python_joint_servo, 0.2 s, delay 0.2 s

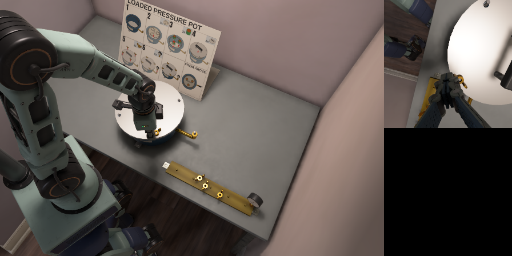R joints 3 8 13 144 -4 28 47, 308 42 157, 0 0 -100, 56 83 0, 0. Torso joints 402. Camera 124 -408 1072, 30 37 -88, 78 -62 0
arm.servo_j([0.060, 0.141, 0.220, 2.507, -0.067, 0.495, 0.816])
arm.gripper.move(0.000)
torso.move(0.402)

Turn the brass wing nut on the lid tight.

arm.servo_j([-0.021, 0.229, 0.236, 2.383, -0.101, 0.539, 0.936])
